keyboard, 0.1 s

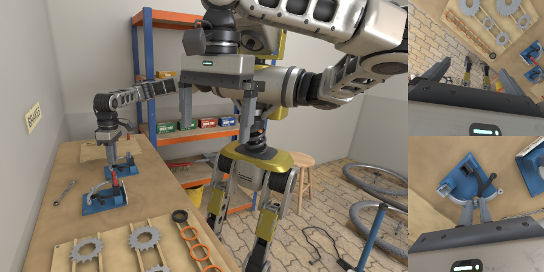R -324 367 734, 0 100 0, 2 0 -100, 16. L 20 116 367, 0 100 0, -81 0 59, 110. Base. Camera 1283, 1 34 94, 100 -4 0

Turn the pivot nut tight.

R> q8
